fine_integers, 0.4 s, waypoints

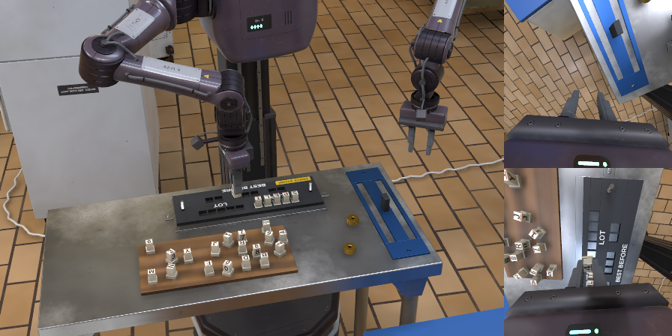R 336 -183 92, 1 0 -100, -100 4 -1, 15. L 405 296 119, 0 0 -100, -68 -73 0, 34. Base. Camera 1735 -615 1118, -79 27 -55, 35 94 -4
33639,-18293,9232,-21788,22565,-54,1499,40484,29621,11924,29202,-11498,-12,3396,0,0,0

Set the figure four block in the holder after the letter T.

32797,-17377,5794,-20212,23984,-3,0,40507,29520,11967,29210,-11500,-11,3438,-12,65,-1
